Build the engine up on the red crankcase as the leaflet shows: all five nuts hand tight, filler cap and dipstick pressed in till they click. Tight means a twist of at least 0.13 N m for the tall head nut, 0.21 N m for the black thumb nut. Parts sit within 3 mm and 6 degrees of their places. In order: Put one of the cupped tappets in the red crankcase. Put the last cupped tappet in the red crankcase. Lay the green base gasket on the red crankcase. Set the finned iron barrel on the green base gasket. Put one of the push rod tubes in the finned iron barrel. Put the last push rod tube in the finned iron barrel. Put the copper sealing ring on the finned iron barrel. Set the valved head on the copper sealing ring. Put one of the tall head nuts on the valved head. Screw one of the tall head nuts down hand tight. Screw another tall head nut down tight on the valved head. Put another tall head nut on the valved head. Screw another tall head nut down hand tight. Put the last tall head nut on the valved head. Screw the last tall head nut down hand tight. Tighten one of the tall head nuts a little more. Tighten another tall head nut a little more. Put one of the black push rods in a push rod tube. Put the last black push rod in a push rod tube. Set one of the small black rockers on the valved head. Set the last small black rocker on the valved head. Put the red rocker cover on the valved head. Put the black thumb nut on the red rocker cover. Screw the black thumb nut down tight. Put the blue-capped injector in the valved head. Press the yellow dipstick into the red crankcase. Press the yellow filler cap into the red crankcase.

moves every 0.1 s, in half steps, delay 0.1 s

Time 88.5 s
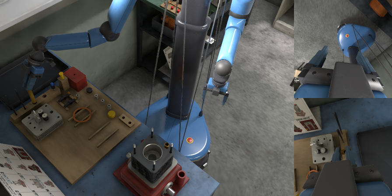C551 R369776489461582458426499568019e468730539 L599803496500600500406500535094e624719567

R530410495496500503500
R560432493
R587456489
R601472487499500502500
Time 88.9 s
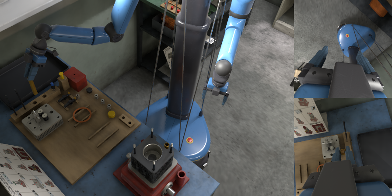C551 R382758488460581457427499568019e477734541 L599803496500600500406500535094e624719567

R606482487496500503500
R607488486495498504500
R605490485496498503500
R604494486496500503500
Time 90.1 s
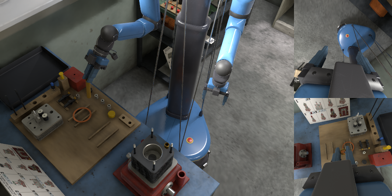C551 R451754480455575452427499568019e518735572 L599803496500600500406500535094e624719567

R602500476
R601500474497500501500
R602500469497500501500
R600500464496500503500
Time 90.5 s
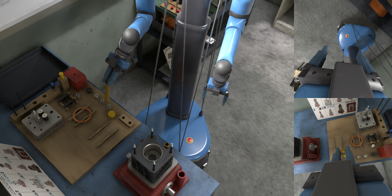C551 R471754476453574451427499568019e511734580 L599803496500600500406500535094e624719567

R597500460
R597500456497498501500
R596500449
R591500441499500502500
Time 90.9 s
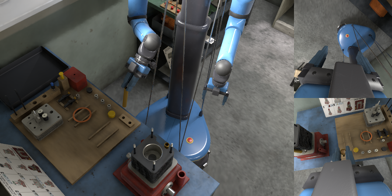C551 R495753467452571449426499568019e499737569 L599803496500600500406500535094e624719567

R586500434499500502500
R579500426
R571498420497500501500
R562498415
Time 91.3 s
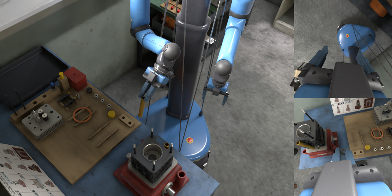C551 R512754451451570448427499568019e506739549 L599803495500600500406500535094e624719567

R555498411497498501500
R552498408497498501500
R551498407
R548500408499500502500
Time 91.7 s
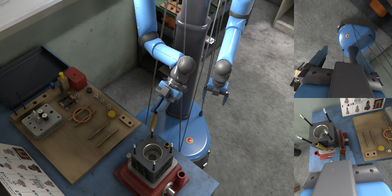C551 R523753434450569447427499568019e514737534 L599803496500600500406500535094e624719567

R544502415496498503500
R526514437497498501500
R507524461
R496524482
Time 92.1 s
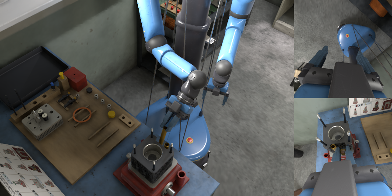C551 R531757417449567446427499568019e523730518 L599803495500600500406500535094e624719567

R494516495
R496508500
R498504499
hold
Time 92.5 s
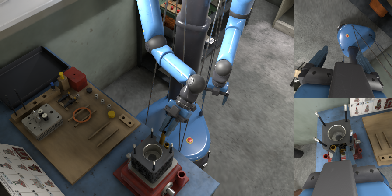C551 R530759416450568446426499568019e523730518 L599803496500600500406500535094e624719567

hold
hold
hold
hold
R500500500
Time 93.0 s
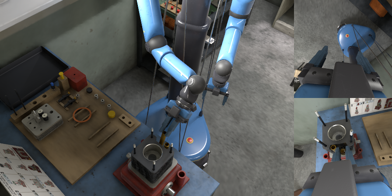C551 R530759416450568446426499568019e523730518 L599803495500600500406500535094e624719567

hold
hold
hold
R498500499
R498504499
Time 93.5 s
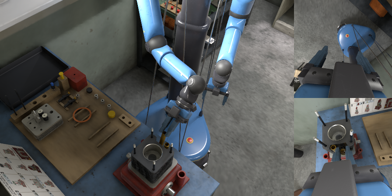C551 R530759416450568446426499568019e523730518 L599803495500600500406500535094e624719567

R498506499
R498506499
R496504498
R494502495501500498500
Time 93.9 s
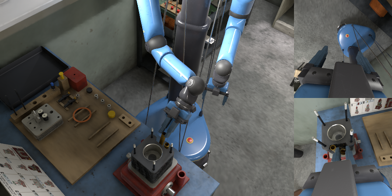C551 R530761416450568446426499568019e523730518 L599803495500600500406500535094e624719567

R491502491505500494500
R489502490510500489500
R492502494510500489500
R496502495509500491500
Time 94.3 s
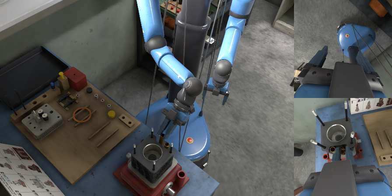C551 R528761414454573450426500568019e522729515 L599803496500600500406500535094e624719567

R494502495511500492500
R493504492512500490500
R491506491509500491500
R492510494506500492500
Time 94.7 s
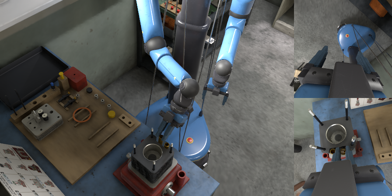C551 R527761412459579455426500568019e521727511 L599803496500600500406500535094e624719567

R493510496505500496500
hold
hold
hold
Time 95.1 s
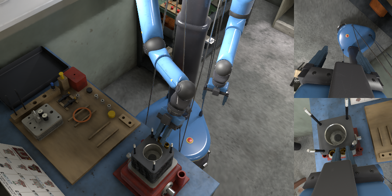C551 R526763411461582458426500568019e521727510 L599803495500600500406500535094e624719567

hold
hold
hold
R502498501
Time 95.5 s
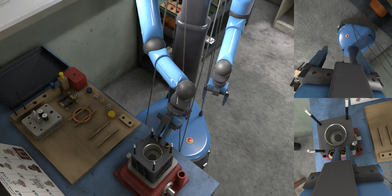C551 R526763411461582458426500568019e521727510 L599803496500600500406500535094e624719567

hold
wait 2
R500498500500500500510
R500500500500500500505
hold
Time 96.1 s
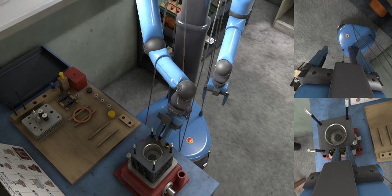C551 R526763411461582458426500568019e521727510 L599803496500600500406500535094e624719567

hold
R499498502
hold
hold
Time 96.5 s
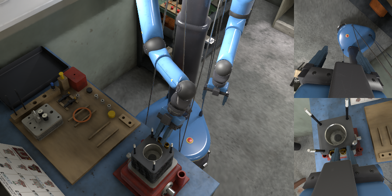C551 R526762412461582458426500568024e521727510 L599803495500600500406500535094e624719567

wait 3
R501500498
hold
R500500500
hold
hold
R503476506
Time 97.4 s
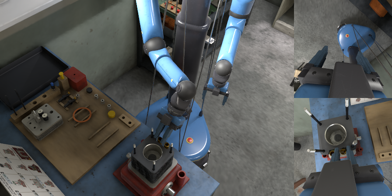C551 R526763411461582458426500568024e521727510 L599803496500600500406500535094e624719567

R506456519
R496474547505500496500
R479504575508500493540
R459522583509500491540
